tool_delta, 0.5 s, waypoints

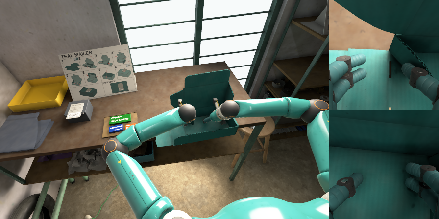R 205 720 599, -8 85 51, 96 -8 28, 59, tips 0 -38 145, 12 38 146, -12 38 147. L 37 689 578, -5 83 56, 99 -3 14, 49, tips 0 33 145, 12 -33 146, -12 -33 146. Base. Camera 1562, -5 72 69, 100 7 0

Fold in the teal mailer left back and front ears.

R490499520501497500508t500491501m500500502 L523520517505507500501t500501500i500500500m500500500 B500500500
